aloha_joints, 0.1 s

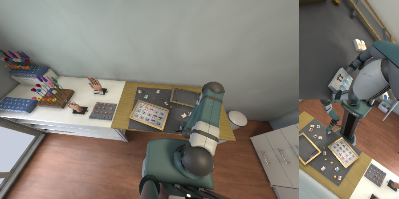R joints 20 75 134 -67 -11, 357 -96 25, -1 -12 -99, 98 -18 1, 26, tips 17 18 124, 15 72 126, 6 44 63. Torso joints 807. Base. Camera 11 181 967, 56 6 -83, 11 -99 0
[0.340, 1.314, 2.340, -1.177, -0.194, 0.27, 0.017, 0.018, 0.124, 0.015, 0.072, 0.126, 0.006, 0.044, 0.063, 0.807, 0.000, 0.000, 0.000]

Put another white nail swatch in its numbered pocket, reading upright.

[0.289, 1.367, 2.341, -1.305, -0.566, 0.11, 0.015, 0.025, 0.123, 0.016, 0.064, 0.124, 0.006, 0.044, 0.063, 0.806, 0.000, 0.000, 0.000]
